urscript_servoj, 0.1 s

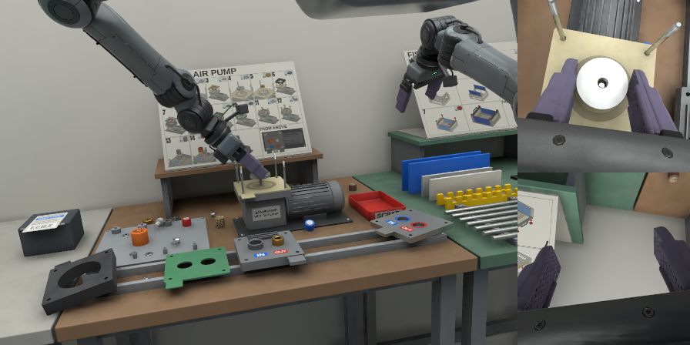R joints -19 2 4 137 -2 -81 -15, 416 -288 1135, 60 -8 -79, -17 96 -23, 94. L joints 76 56 -123 104 -20 16 -139, 384 167 1009, -3 -67 -74, -100 5 -1, 51. Torso joints 644. Base. Camera -651 367 1268, 95 -18 -24, -21 -97 -9
servoj([-0.3330, 0.0377, 0.0781, 2.3984, -0.0269, -1.4177, -0.2659]) # right
rq_move(0) # right
servoj([1.3347, 0.9700, -2.1475, 1.8080, -0.3523, 0.2708, -2.4313]) # left
rq_move(117) # left
set_torso([0.644])
set_base([0.000, 0.000, 0.0000])

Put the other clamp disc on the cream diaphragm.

servoj([1.3250, 0.9596, -2.1491, 1.7940, -0.3511, 0.2703, -2.4316]) # left
rq_move(133) # left
set_base([0.000, 0.000, -0.0002])
